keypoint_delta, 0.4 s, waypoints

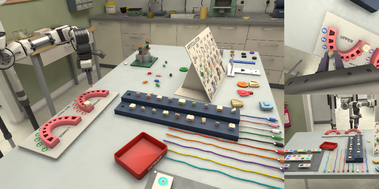R -284 428 866, 0 100 1, 24 1 -97, 18. Base. Camera 531, -3 52 86, 100 5 0

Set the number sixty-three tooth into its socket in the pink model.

R503513500503499482494499516
